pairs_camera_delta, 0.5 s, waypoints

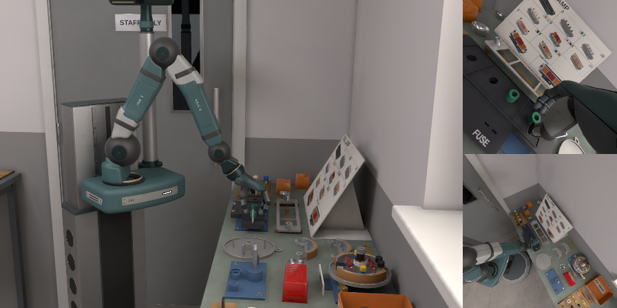R 75 190 1744, 0 98 22, 100 0 -1, 31, tips 16 24 125, 24 70 126, 6 70 125. Base. Camera 627, 1 -97 -23

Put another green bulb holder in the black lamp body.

position x=-3 y=-58 z=+57 rotation rx=+0.0 ry=-8.9 rz=-1.7 grip=-1 thumb thumb_x=+0 thumb_y=+1 thumb_z=+0 index index_x=+0 index_y=+1 index_z=+0 middle middle_x=+0 middle_y=+0 middle_z=+0 | base forward=+0 left=+0 turn_left=+0.0
